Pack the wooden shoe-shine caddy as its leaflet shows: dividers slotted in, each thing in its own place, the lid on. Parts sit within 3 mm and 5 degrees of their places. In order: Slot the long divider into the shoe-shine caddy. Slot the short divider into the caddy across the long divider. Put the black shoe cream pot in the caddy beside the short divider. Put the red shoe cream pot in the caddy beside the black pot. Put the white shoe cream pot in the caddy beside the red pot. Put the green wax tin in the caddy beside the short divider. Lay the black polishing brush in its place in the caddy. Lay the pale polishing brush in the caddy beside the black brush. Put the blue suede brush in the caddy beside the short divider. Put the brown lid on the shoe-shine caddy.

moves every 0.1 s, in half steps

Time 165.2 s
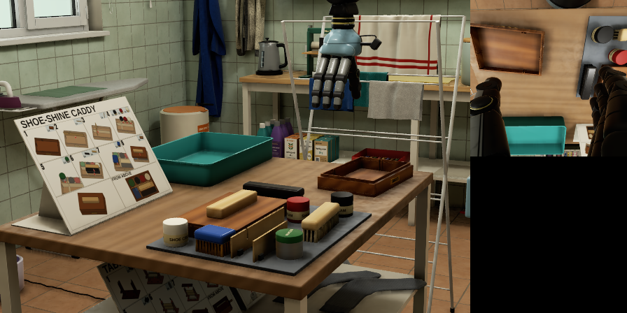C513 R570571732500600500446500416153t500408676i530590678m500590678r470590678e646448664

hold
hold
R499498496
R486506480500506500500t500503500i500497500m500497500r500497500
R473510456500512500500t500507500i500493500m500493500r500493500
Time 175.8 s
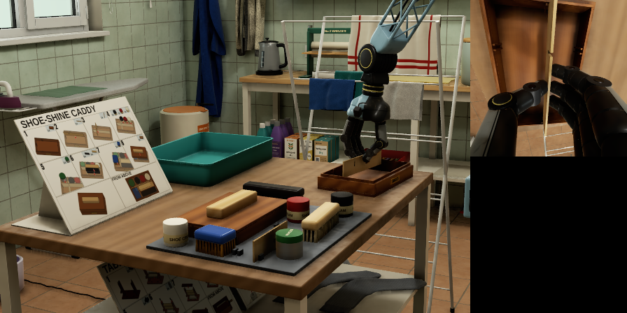C513 R591619765488599503419488558000t500488675i530510677m500509677r470509678e643466697

R501502498
hold
hold
R499506497506500500500
R499510497511500500500
R499516496509500499500
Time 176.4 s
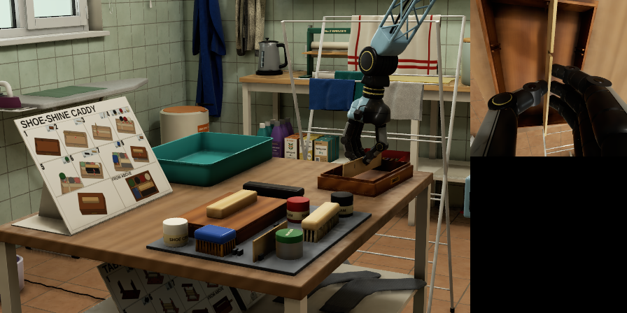C513 R591621765488599507419486557000t500488675i530510677m500509677r470509678e642466696

R500518500
R500520500
R500518500
R501512498t500527485m500486494r500483492
R500510500
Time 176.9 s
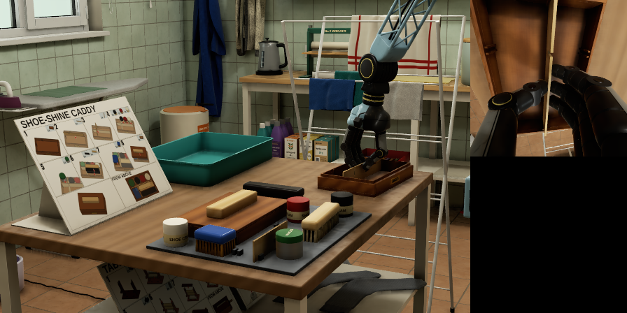C513 R591625765488599509419485557000t500488675i530510677m500509677r470509678e640468697

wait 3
Rt500521489i500489495m500490496r500487494
Rt500507497i500496499m500496499r500495498
Rt500499500i500501500m500501500r500501500
hold
Ri500501500r500501500
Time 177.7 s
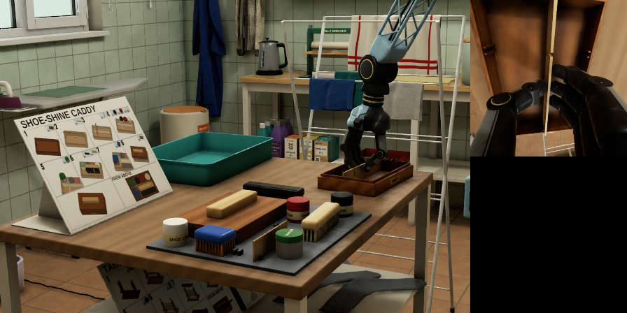C513 R591626765488599509419485557002t500486675i530511678m500511678r470511678e640468698

R500496500t500499500m500501500
R500480500t500497500i500503500m500503500r500503500
R496460494t500494500i500506500m500506500r500507500
R484444469t500494500r500506500
R468444435t500497500
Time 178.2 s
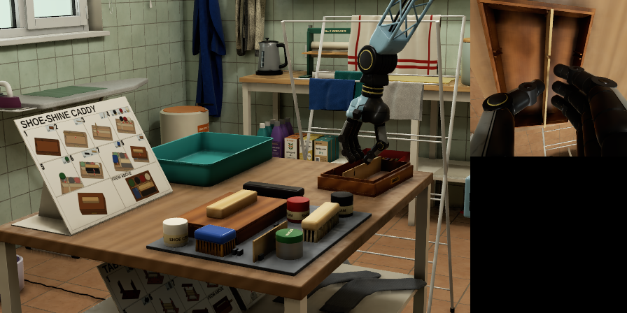C513 R588617761488599509419485557013t500481675i530517678m500516678r470517678e641464693

R451462404
R443484384499498497500
R438498376
R436500375498498499500
R437500374498498499500
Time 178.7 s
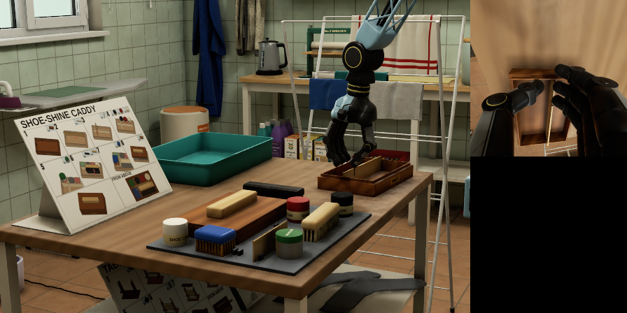C513 R574614732489599509419486556014t500480675i530518678m500517678r470517678e634456676

R436500375498496499500
R436500375
R438500376497496497500
R438500376
R434500375
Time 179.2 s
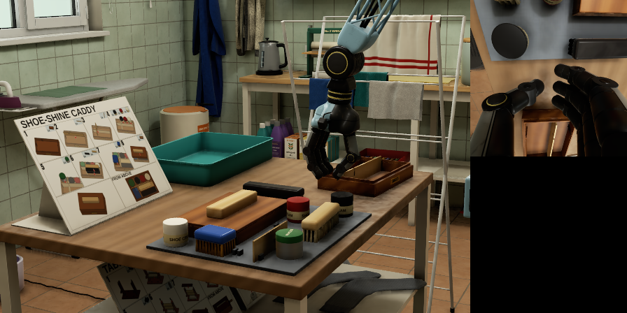C513 R558614700490599507417488554014t500480675i530518678m500517678r470517678e625453660

R437500374498496499500e472496454
R439500374
R437500378496496499500
R436500375
R436500375496498499500
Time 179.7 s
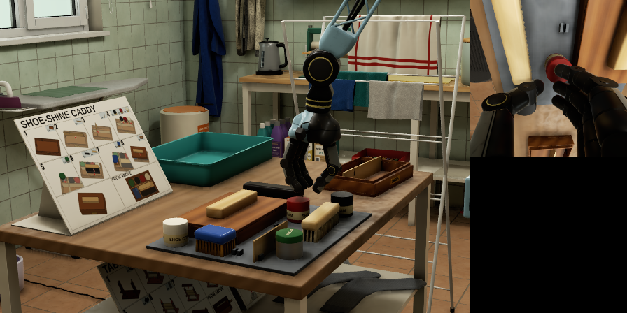C513 R544614671491599506415490552014t500480675i530518678m500517678r470517678e616452648

R437500374498496499500
R437500374498496499500
R436500375
R439502379498498499500
R443502386
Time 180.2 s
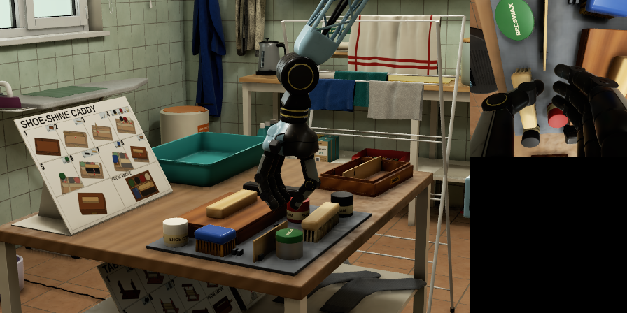C513 R528614640493600505414491551014t500480675i530518678m500517678r470517678e606455635

R456506410498498499500
R471508439
R485506471
hold
R500500500
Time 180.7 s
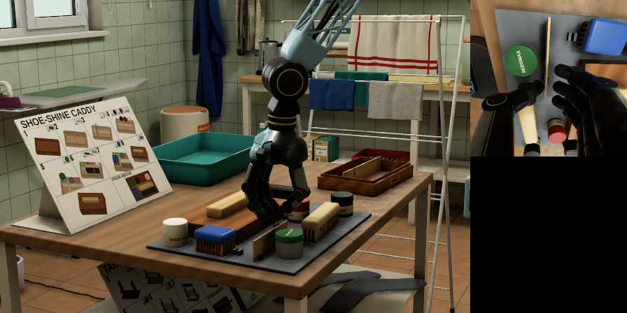C513 R521615625493600505414492550014t500480675i530518678m500517678r470517678e600458629

hold
hold
R502518501r500499500
R501536503t500505498i500497499m500498499r500497499
R501544503t500501500i500499500m500499500r500499500
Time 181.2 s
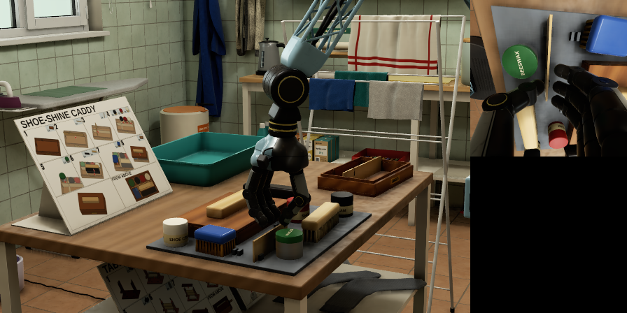C513 R521620626493600504414492550011t500482675i530516678m500517677r470516678e597459630

R499534502t500505498i500497499m500497499r500497499
R502520501t500509496i500495498m500495498r500495498
Rt500498501i500501500m500501500r500501500
Ri500502501m500502501
Rt500494503m500503502
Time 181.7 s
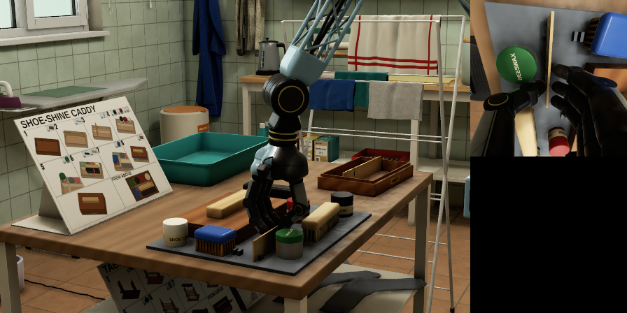C513 R521624626493600504414492550010t500483675i530516677m500516677r470516677e594461629

hold
Rt500501501i500499501m500499501r500498501
R500502500t500504500i500496500m500495500r500496500
Rt500505500i500495500m500494500r500495500
R500502500t500505500i500495500m500494500r500495500
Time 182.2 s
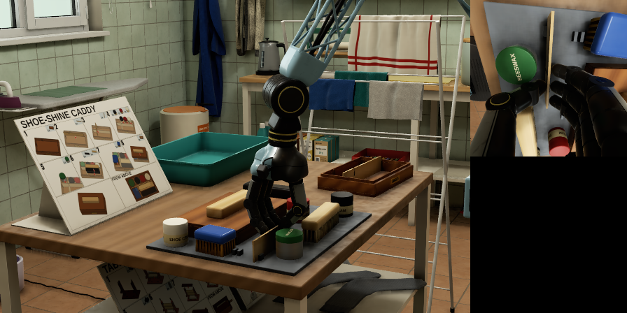C513 R521624626493600504414492550004t500485676i530512678m500512678r470512678e594462629

Rt500505500i500495500m500494500r500496500
Rt500499500i500495500r500495500
Rt500508496i500496498m500495497r500496498
Rt500520490i500491496m500490495r500491496
R500502500t500531483i500487493m500486493r500487493
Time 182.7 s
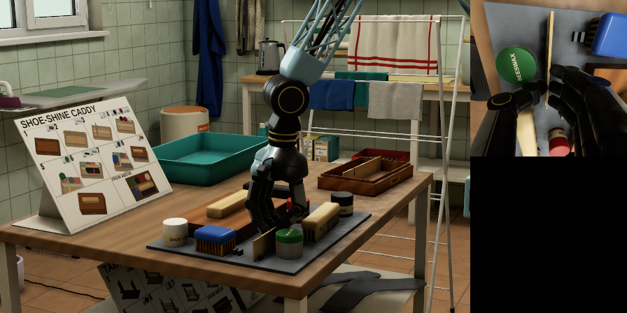C513 R521624626493600504414492550000t500487675i530509678m500509678r470509678e594462629

Ri500486493m500485493
Rm500484493r500486493
R502498501
R502484501
R500466500
R502438507
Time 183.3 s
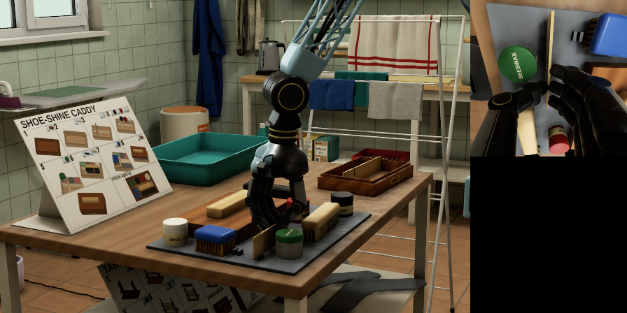C513 R521621626493600504414492550000t500488675i530509678m500509678r470509677e596460629

R509420518
R524432553498494499500
R540460591498486499500
R551488614499476497500
R551496614501472498500
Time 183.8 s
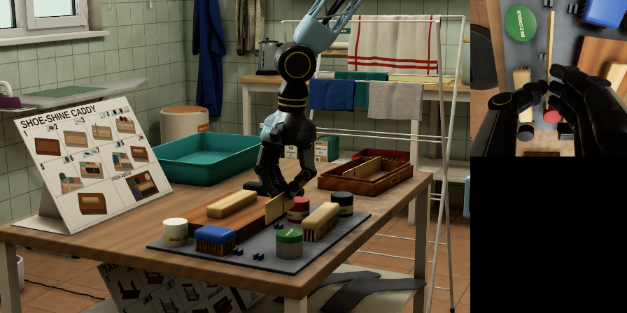C513 R528608642492600503410492542000t500488675i530509678m500509678r470509677e610453637

R549500607500468500500
R545500605500466500500
R546500603500464500500e535498561
R545500601501464498500
R547500601501462498500
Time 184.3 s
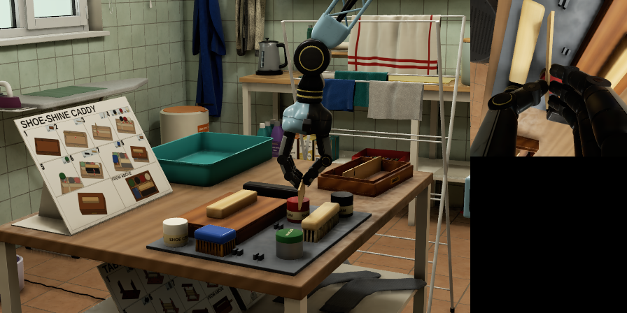C513 R540608667492600501401492513000t500488675i530509678m500509678r470509677e619452651

R547500601501462498500
R544500598500460500500
R544500598500458500500
R546500603500458500500
R547500606500456500500
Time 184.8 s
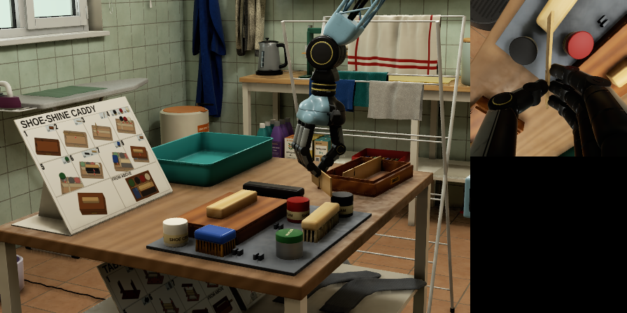C513 R551608693492600497403492478000t500488675i530509678m500509678r470509677e628453666

R549500613500454500500
R553502619501452498500
R554500623500454500500
R555500621500454500500
R554500623502458501500
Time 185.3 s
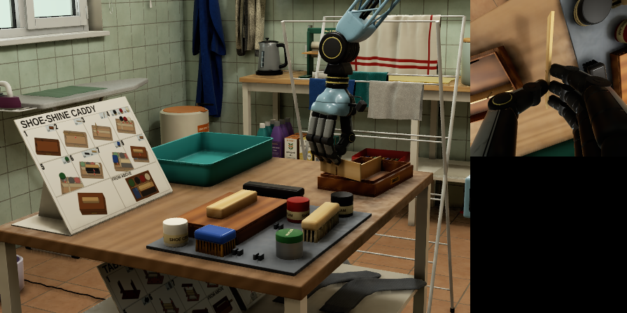C513 R563608720494600494417492444000t500488675i530509678m500509678r470509677e639458683

R555502621503460499500
R553502619501466498500
R551502614500470500500
R539506592500480500500e533532552
R528508565502488501500
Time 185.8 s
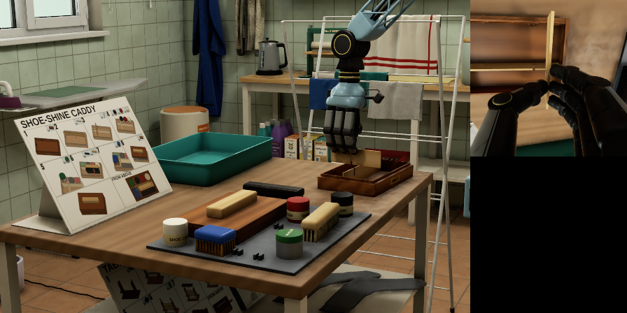C513 R577609752495600492440491421000t500488675i530509678m500509678r470509677e648467698

R514508533503496499500
R506504513
hold
hold
hold
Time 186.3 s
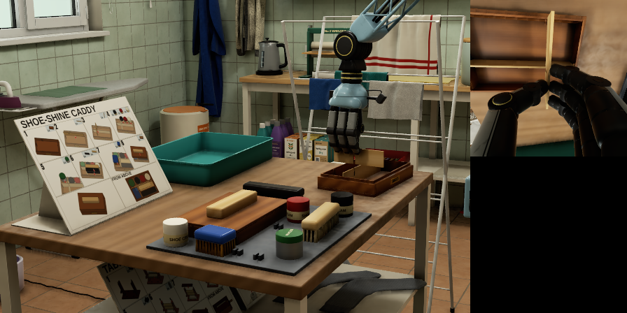C513 R579610756496600493441492420000t500488675i530509678m500509678r470509677e649469701

R501502498501498504500
R503508499501498509500
R506512500502498511500
R504512499501500509500
R501512498
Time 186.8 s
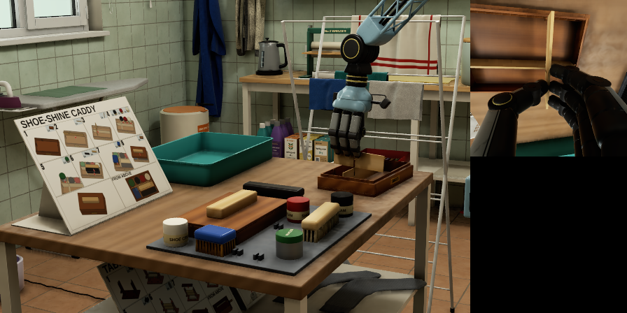C513 R579612756490599494443489419000t500488675i530509678m500509678r470509677e653469701

R499510497
R500510500
R501508498
R500508500
hold
